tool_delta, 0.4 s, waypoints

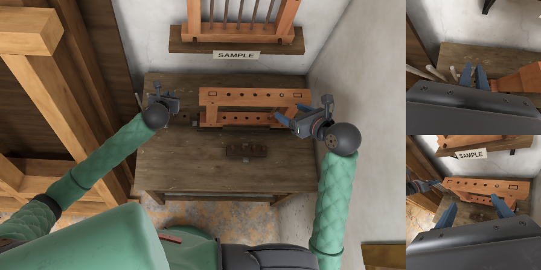R 279 850 403, -43 61 67, 89 15 43, 78. L -126 1021 557, 12 65 75, 99 0 -17, 11. Base. Camera 1271, 0 94 35, 100 0 0

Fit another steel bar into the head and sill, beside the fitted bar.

R500500500 L509500492500500500489 B500500500
